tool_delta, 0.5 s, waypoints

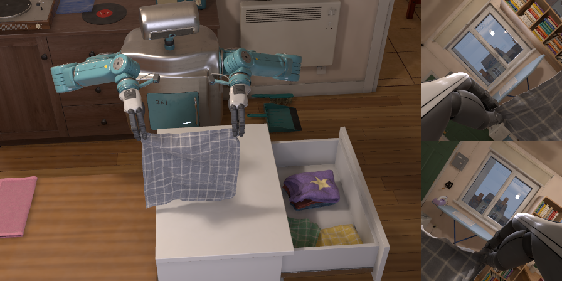R -218 1068 1287, 19 85 -48, 3 -50 -87, 0, tips 15 39 125, 21 50 126, 4 47 126. L 58 1069 1297, 2 87 -50, -4 50 87, 0, tips 15 -39 125, 22 -51 126, 4 -47 126. Base. Camera 1600, -1 65 76, 100 2 0

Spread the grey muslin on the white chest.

R495485540503500500500t501509498i499494498m500497499 L498516540497500500500t500490497i499507497m500503499 B500500500
